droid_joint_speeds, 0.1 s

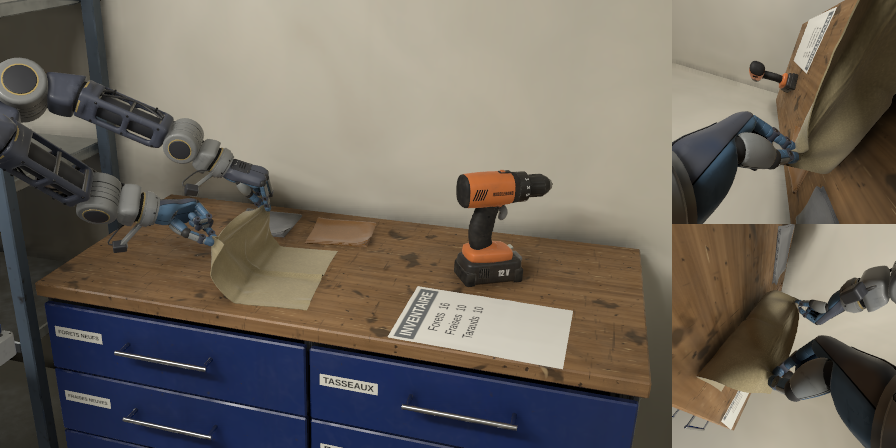R joints -49 38 13 95 -132 34 75, 640 394 1148, 84 -5 -53, 15 98 14, 0, tips 13 33 103, 14 44 104, 6 38 53, -8 36 47. L joints 88 47 57 92 -58 10 -8, 657 608 1140, 21 37 -90, -97 -6 -25, 0, tips 11 -35 105, 16 -45 106, 5 -38 53, -8 -36 47. Torso joints 631. Camera 1283 -813 1726, -29 88 -38, 95 31 0

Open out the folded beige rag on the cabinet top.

[-0.18, 0.03, 0.05, 0.31, 0.06, 0.15, -0.01, 1.00, 0.000, 0.000, 0.000, 0.000, 0.000, 0.000, 0.000, 0.000, 0.000, 0.000, 0.000, 0.000, 0.05, -0.08, -0.30, 0.29, 0.05, -0.01, -0.19, 1.00, 0.000, 0.000, 0.000, 0.000, 0.000, 0.000, 0.000, 0.000, 0.000, 0.000, 0.000, 0.000, -0.004]
